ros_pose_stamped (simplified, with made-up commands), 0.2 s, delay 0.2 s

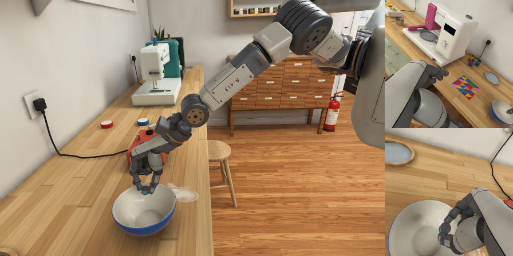R 588 -388 98, 28 11 -96, 41 -91 1, 7, tips 15 30 124, 16 61 125, 7 44 67, -10 41 60, -21 40 54. L 445 79 377, 21 -79 -57, -97 -26 1, 96, tips 15 12 123, 21 -106 124, 4 -106 125, -13 -107 122, -28 -104 102. Camera 788 16 445, -61 -68 -42, -73 68 -4
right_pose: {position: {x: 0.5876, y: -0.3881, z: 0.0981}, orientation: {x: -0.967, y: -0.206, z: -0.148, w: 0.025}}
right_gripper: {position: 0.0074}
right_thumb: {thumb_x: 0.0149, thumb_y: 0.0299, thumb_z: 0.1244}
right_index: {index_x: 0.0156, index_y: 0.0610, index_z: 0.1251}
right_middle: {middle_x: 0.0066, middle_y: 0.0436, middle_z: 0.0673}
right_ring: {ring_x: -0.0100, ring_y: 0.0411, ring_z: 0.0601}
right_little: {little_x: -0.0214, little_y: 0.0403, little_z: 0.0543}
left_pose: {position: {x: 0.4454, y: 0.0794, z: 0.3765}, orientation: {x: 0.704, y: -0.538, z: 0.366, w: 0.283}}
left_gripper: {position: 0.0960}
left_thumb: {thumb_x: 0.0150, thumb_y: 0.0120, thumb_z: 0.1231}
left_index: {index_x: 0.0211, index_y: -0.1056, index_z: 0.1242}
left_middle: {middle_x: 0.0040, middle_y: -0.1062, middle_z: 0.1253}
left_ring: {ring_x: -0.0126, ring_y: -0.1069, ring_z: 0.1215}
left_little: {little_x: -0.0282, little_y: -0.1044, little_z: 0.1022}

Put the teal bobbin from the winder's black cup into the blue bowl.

right_pose: {position: {x: 0.5894, y: -0.3861, z: 0.0908}, orientation: {x: -0.965, y: -0.212, z: -0.148, w: 0.035}}
right_gripper: {position: 0.0000}
right_thumb: {thumb_x: 0.0159, thumb_y: 0.0331, thumb_z: 0.1229}
right_index: {index_x: 0.0161, index_y: 0.0568, index_z: 0.1239}
right_middle: {middle_x: 0.0065, middle_y: 0.0437, middle_z: 0.0674}
right_ring: {ring_x: -0.0104, ring_y: 0.0416, ring_z: 0.0598}
right_little: {little_x: -0.0215, little_y: 0.0402, little_z: 0.0551}
left_pose: {position: {x: 0.4453, y: 0.0791, z: 0.3763}, orientation: {x: 0.704, y: -0.539, z: 0.366, w: 0.284}}
